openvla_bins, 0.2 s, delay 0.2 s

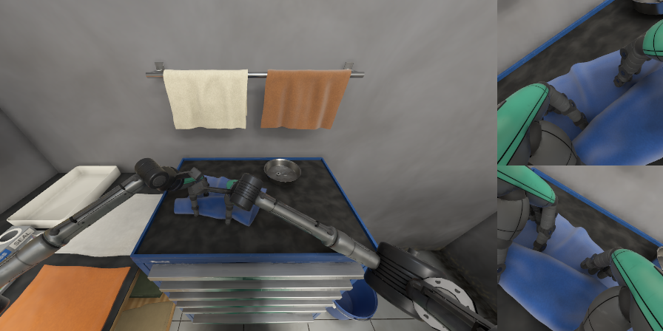R -65 133 554, -22 75 63, -4 -65 76, 96, tips 15 -12 123, 21 106 124, 4 107 125, -13 107 121, -28 104 102. L -158 118 582, 21 82 53, -18 56 -81, 77, tips 15 13 123, 21 -54 125, 5 -105 125, -12 -105 122, -28 -104 102. Base. Head 0 36. Camera 579, 0 -79 -61

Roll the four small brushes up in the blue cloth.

128 130 128 130 128 128 255 128 128 128 128 128 128 128 128 128 128 128 128 128 128 128 128 128 128 128 128 128 201 128 128 128 128 128 128 128 128 128 128 128 128 128 128 128 128 128 128 128 128
